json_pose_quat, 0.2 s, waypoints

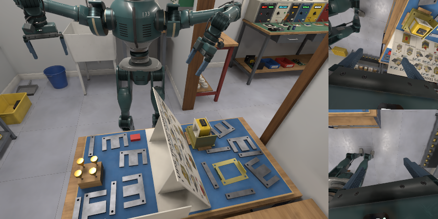R 387 -353 355, -1 0 -100, 36 -93 -1, 110. L 421 284 318, 9 -41 -91, 98 21 0, 110. Base. Camera 1141 97 693, -75 6 -66, 5 100 4
{"right": {"position": [0.387, -0.353, 0.355], "rotation": [0.003, -0.983, -0.184, 0.004], "gripper": 0.110}, "left": {"position": [0.421, 0.284, 0.318], "rotation": [0.167, 0.613, 0.760, -0.133], "gripper": 0.110}, "base": [0.000, 0.000, 0.000]}

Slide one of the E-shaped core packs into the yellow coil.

{"right": {"position": [0.387, -0.352, 0.355], "rotation": [0.005, -0.983, -0.185, 0.001]}, "left": {"position": [0.421, 0.285, 0.318], "rotation": [0.165, 0.616, 0.759, -0.133]}, "base": [0.009, 0.010, -0.015]}
